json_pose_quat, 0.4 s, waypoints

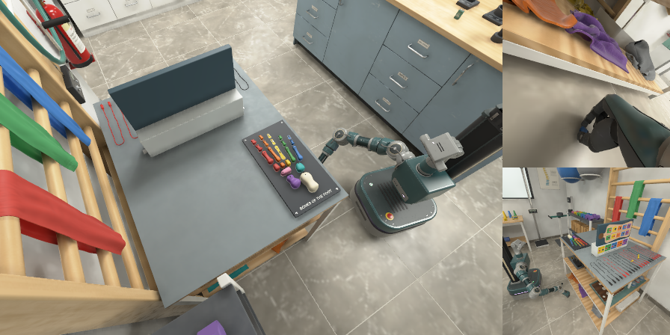R 570 -324 16, 2 0 -100, 93 -36 2, 2, tips 15 34 125, 16 57 126, 7 44 71, -10 40 63, -22 40 57. Base. Camera 1022 330 1692, -11 -47 -88, -96 27 -2
{"arm": {"position": [0.570, -0.324, 0.016], "rotation": [0.006, 0.823, 0.568, 0.007], "gripper": 0.002, "thumb": [0.015, 0.034, 0.125], "index": [0.016, 0.057, 0.126], "middle": [0.007, 0.044, 0.071], "ring": [-0.010, 0.040, 0.063], "little": [-0.022, 0.040, 0.057]}, "base": [0.000, 0.000, 0.000]}

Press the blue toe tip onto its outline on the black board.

{"arm": {"position": [0.568, -0.324, 0.015], "gripper": 0.000, "thumb": [0.016, 0.039, 0.124], "index": [0.017, 0.053, 0.125], "little": [-0.021, 0.039, 0.057]}}
